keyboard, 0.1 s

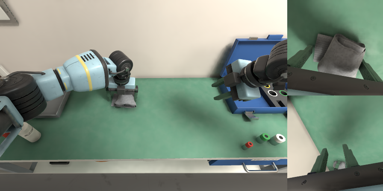R 260 367 324, -25 90 37, 1 38 -92, 38. L -101 525 417, -8 100 -1, 100 8 0, 110. Base. Head 0 50. Camera 1393, 0 77 64, 100 0 0

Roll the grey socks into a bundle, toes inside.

L> a1 f4 l2
